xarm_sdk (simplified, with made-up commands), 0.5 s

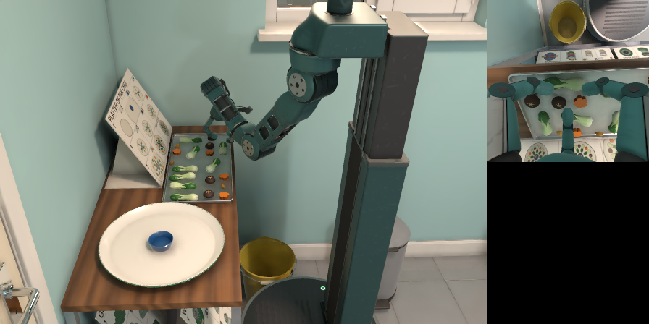R 314 -401 53, 0 1 -100, 53 85 1, 48, tips 0 -32 137, 28 16 136, -28 16 137. Base. Camera 300 1148 935, -3 -84 -54, -100 3 1
arm.set_servo_cartesian([313.5, -401.5, 53.2, 179.6, -0.3, 147.8])
arm.set_gripper_position(273)
arm.move_thumb(0.0, -32.3, 136.6)
arm.move_index(27.6, 15.9, 136.2)
arm.move_middle(-27.8, 16.0, 136.5)
base.move(0.0, 0.0, 0.0)

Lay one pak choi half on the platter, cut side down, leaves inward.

arm.set_servo_cartesian([312.2, -407.9, 53.1, 180.0, -0.1, 147.4])
arm.set_gripper_position(274)
arm.move_thumb(0.0, -32.4, 136.6)
arm.move_index(27.7, 16.4, 136.4)
arm.move_middle(-27.9, 16.5, 136.6)
